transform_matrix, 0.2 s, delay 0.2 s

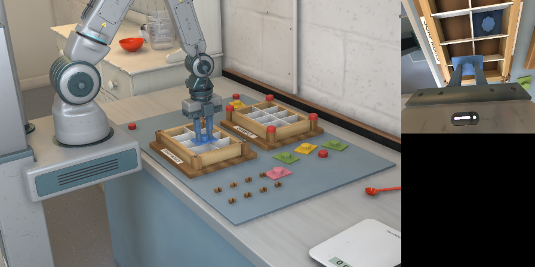R 412 -43 91, 1 0 -100, 100 -5 1, 26. Base. Camera -344 -1343 742, 46 80 -39, 85 -52 -5
matrix: 0.049 0.999 0.008 0.412 0.999 -0.049 -0.001 -0.043 -0.001 0.009 -1.000 0.091; gripper: 0.026
base: 0.000 0.000 0.000

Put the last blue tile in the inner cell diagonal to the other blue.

matrix: 0.014 1.000 0.001 0.394 1.000 -0.014 0.002 -0.017 0.002 0.001 -1.000 0.087; gripper: 0.016
